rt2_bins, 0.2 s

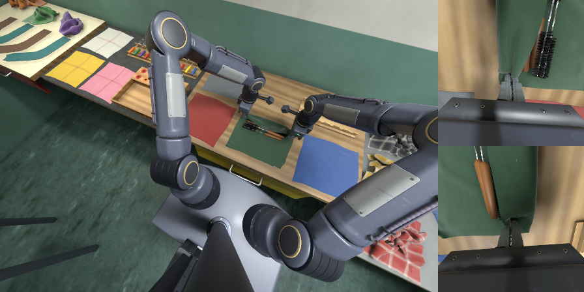R 476 -99 836, -1 0 -100, 100 6 -1, 2. L 477 139 837, 0 0 -100, -100 -6 0, 3. Base. Head 30 66. Camera 25 30 1464, 35 20 -92, 50 -87 0

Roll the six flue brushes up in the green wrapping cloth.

0 128 128 131 127 126 128 248 127 128 133 128 128 128 247 128 128 128 128 128
